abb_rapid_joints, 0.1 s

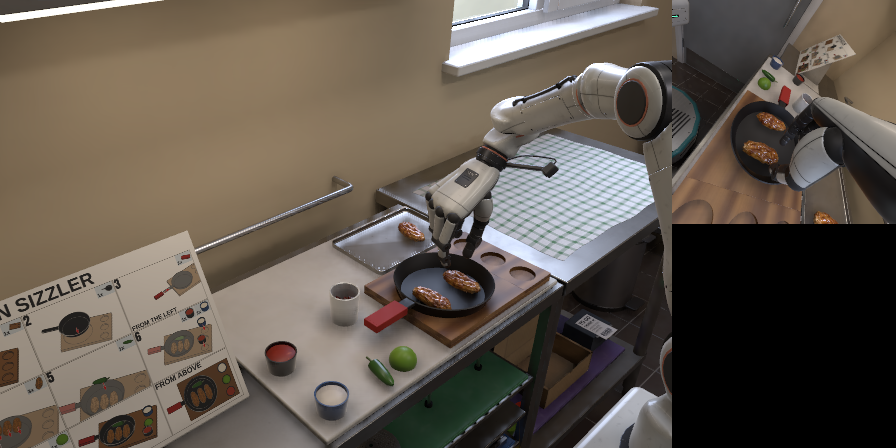R joints 29 33 87 -116 -92 82, 592 -156 94, 3 0 -100, 14 99 1, 23, tips 22 36 176, 23 96 178, 9 63 96, -14 59 83, -31 56 76. Torso joints 529. Base. Camera -54 759 798, 64 -58 -50, -67 -75 0
MoveAbsJ [29.0,33.0,86.8,-116.4,-91.9,81.7], vmax, fine, tool0;
g_MoveTo 22.6;
Set_thumb [22.1,35.7,176.4];
Set_index [22.7,96.1,178.0];
Set_middle [9.3,63.0,96.0];
Set_ring [-13.6,59.1,83.5];
Set_little [-30.8,56.1,75.9];
Set_torso [529.3];
Set_base [0.0,0.0,0.0];

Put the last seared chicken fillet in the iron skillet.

MoveAbsJ [29.4,37.0,79.3,-114.2,-91.4,80.3], vmax, fine, tool0;
g_MoveTo 23.4;
Set_thumb [21.9,35.7,176.4];
Set_index [21.2,97.6,178.0];
Set_middle [8.8,62.1,102.8];
Set_ring [-13.7,57.4,91.2];
Set_little [-31.2,56.4,79.4];
Set_base [-0.2,-0.2,0.0];
